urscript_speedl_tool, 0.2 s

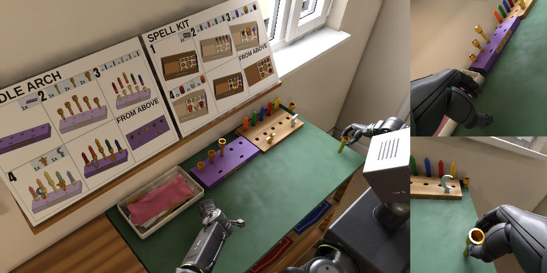R 583 1014 957, -42 91 -4, -9 0 100, 22, tips 13 24 104, 20 58 105, 5 58 105, -8 34 48, -18 34 43. L 20 1022 608, -4 99 16, 23 17 -96, 38, tips 13 -14 105, 18 -64 105, 3 -64 105, -10 -65 102, -23 -67 92. Base. Camera 1091, 0 72 70, 100 0 0

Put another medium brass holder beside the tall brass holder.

speedl(in_tool([0.033, 0.002, -0.031, 0.00, 0.00, 0.00]), a=5) # right
rq_move(233) # right
set_thumb([0.000, 0.000, 0.000]) # right
set_index([0.000, 0.000, 0.000]) # right
set_middle([0.000, 0.000, 0.000]) # right
set_ring([0.000, 0.000, 0.000]) # right
set_little([0.000, 0.000, 0.000]) # right
speedl(in_tool([0.000, 0.000, 0.000, 0.00, 0.00, 0.00]), a=5) # left
rq_move(136) # left
set_thumb([0.000, 0.000, 0.000]) # left
set_index([0.000, 0.000, 0.000]) # left
set_middle([0.000, 0.000, 0.000]) # left
set_ring([0.000, 0.000, 0.000]) # left
set_little([0.000, 0.000, 0.000]) # left
set_base([0.000, 0.000, 0.00])
